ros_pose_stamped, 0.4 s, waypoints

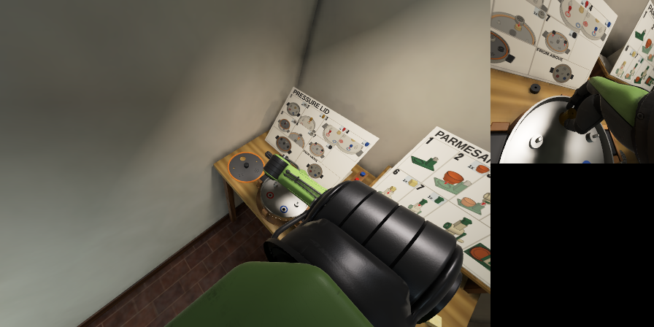R 293 -436 76, 0 -1 -100, -41 -91 1, 19, tips 14 29 124, 24 64 126, 6 64 126, -10 43 56. Base. Head -37 54. Camera 109 -44 772, 46 -35 -81, -61 -80 0
pose: {position: {x: 0.2925, y: -0.4361, z: 0.0758}, orientation: {x: 0.978, y: -0.210, z: 0.001, w: 0.007}}
gripper: {position: 0.0193}
thumb: {thumb_x: 0.0143, thumb_y: 0.0294, thumb_z: 0.1243}
index: {index_x: 0.0238, index_y: 0.0635, index_z: 0.1260}
middle: {middle_x: 0.0061, middle_y: 0.0638, middle_z: 0.1256}
ring: {ring_x: -0.0100, ring_y: 0.0429, ring_z: 0.0558}
base: {forward: 0.0000, left: 0.0000, turn_left: 0.000}
head: {pan: -0.650, tilt: 0.950}

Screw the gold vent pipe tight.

pose: {position: {x: 0.2915, y: -0.4368, z: 0.0754}, orientation: {x: 0.987, y: 0.159, z: 0.001, w: 0.004}}
gripper: {position: 0.0300}
thumb: {thumb_x: 0.0147, thumb_y: 0.0239, thumb_z: 0.1245}
index: {index_x: 0.0237, index_y: 0.0697, index_z: 0.1256}
middle: {middle_x: 0.0061, middle_y: 0.0687, middle_z: 0.1255}
ring: {ring_x: -0.0100, ring_y: 0.0419, ring_z: 0.0593}
base: {forward: 0.0000, left: 0.0000, turn_left: 0.001}
